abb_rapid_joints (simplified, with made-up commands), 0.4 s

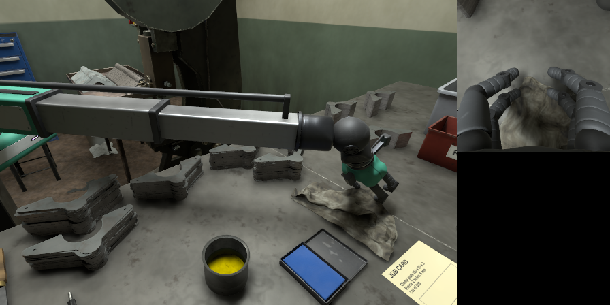R joints 3 272 272 28 -62 41, 1195 39 794, 50 39 -78, 62 -79 0, 41, tips 18 -29 146, 18 29 146, -18 29 146, -18 -29 146. Torso joints 655. Camera 899 -538 1220, -12 85 -52, 99 14 -1
MoveAbsJ [3.2,272.4,272.4,28.1,-61.7,41.3], v10, fine, tool0;
g_MoveTo 41.5;
Set_thumb [18.4,-28.9,146.5];
Set_index [18.4,28.6,146.3];
Set_middle [-18.4,28.7,146.5];
Set_ring [-18.4,-29.0,146.4];
Set_torso [654.8];

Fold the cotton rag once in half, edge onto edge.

MoveAbsJ [2.8,278.4,278.4,25.4,-64.5,42.6], v60, fine, tool0;
Set_thumb [18.4,-29.0,146.5];
Set_index [18.4,28.7,146.3];
Set_middle [-18.4,28.9,146.4];
Set_ring [-18.4,-29.4,146.3];
